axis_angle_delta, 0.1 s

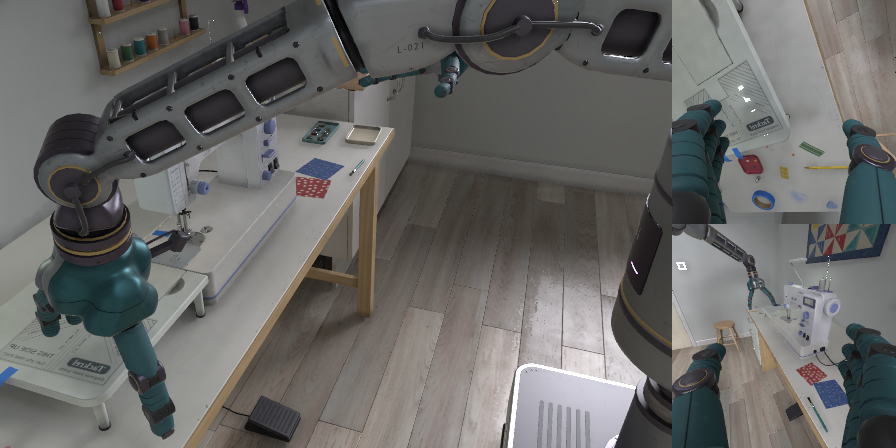R 710 -367 1010, 41 90 -12, 91 -41 2, 202, tips 0 -119 232, 37 116 235, 0 116 235, -37 116 235. L 901 553 867, 19 -9 -98, -88 41 -21, 202, tips 0 119 232, 37 -117 235, 0 -117 235, -37 -117 235. Camera 408 1013 1472, 28 -80 -53, -95 -33 0

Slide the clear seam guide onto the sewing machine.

right position: 0.0 0.0 0.0; rotation: -0.34 -0.94 -0.07 0.1
left position: -0.6 -0.4 -1.0; thumb: 0.0 0.0 0.0; index: 0.0 0.0 0.0; middle: 0.0 0.0 0.0; ring: 0.0 0.0 0.0
